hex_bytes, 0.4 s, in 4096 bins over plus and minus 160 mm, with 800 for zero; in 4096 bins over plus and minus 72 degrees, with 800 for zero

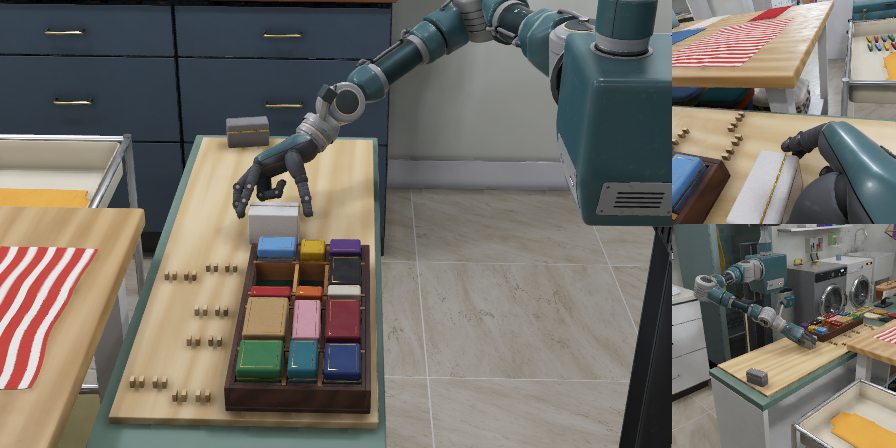R -96 787 1515, -2 70 -72, -100 0 2, 95, tips 15 -8 124, 24 102 126, 6 102 125, -10 40 66, -22 39 60. Base. Camera 1647, 0 47 88, 100 -1 0

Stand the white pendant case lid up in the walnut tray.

8047FE8058008008002308008638098007E27FE8007BE800800800800800800800800800800
